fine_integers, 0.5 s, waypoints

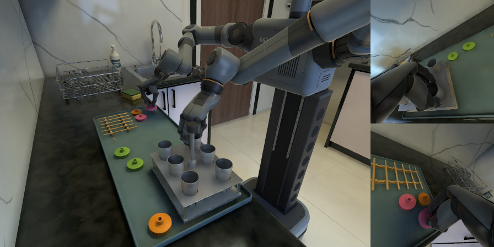R 491 -360 57, 1 0 -100, 59 -81 1, 6, tips 17 29 123, 24 51 124, 6 53 124, -13 40 60. L 538 39 97, -1 -1 -100, -97 -26 2, 37, tips 16 -18 124, 26 -72 125, 6 -72 125, -14 -43 57. Base. Camera 851 463 428, -49 -73 -48, -82 57 -2
49052,-35951,5651,29799,9743,90,630,1669,2916,12326,2386,5133,12428,560,5258,12395,-1326,4031,5980,53794,3897,9667,24778,-19055,-98,3700,1631,-1833,12372,2577,-7161,12476,560,-7206,12518,-1357,-4305,5670,0,0,0

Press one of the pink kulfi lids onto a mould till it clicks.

52824,-25927,9261,29053,11688,-31,0,1708,3418,12211,2400,4809,12312,560,4965,12306,-1326,4131,5880,53932,4059,12941,24522,-19375,-112,5445,1626,-1136,12374,2688,-8183,12477,560,-8227,12519,-1355,-3989,6384,0,-1,4
